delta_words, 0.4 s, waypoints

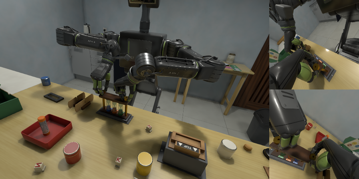R -139 333 580, 0 100 0, -49 0 -87, 18, tips 16 30 124, 24 62 125, 7 63 125, -10 43 56, -22 41 51. L -19 334 527, -1 100 0, 70 1 -71, 17, tips 15 -29 123, 24 -64 126, 6 -60 125, -10 -41 57, -22 -41 52. Base. Camera 466, 3 48 88, 100 -7 0

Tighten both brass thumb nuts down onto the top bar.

R left 2 up 1 near 1 cw 25 tipleft 1 open 2t500498500i500502500m500502500r500500500l501499501 L right 1 up 3 away 1 cw 25 open 2t500502500i500498500m500498499r500500500l501501501 B500500500
